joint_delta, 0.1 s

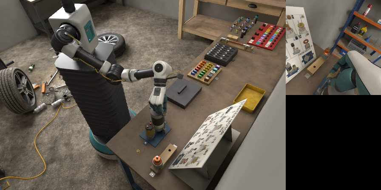R joints 45 -1 63 -48 -100 96, 586 -355 201, 23 -17 -96, -23 -97 12, 1, tips 15 35 124, 17 57 125, 6 43 70, -10 40 62, -21 40 57. Torso joints 441. Base. Camera 705 -924 970, -24 64 -73, 96 26 -10

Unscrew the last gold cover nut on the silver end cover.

R449525622588572214499t501514496i502486495m500500498r500500498l500500499 B500500500
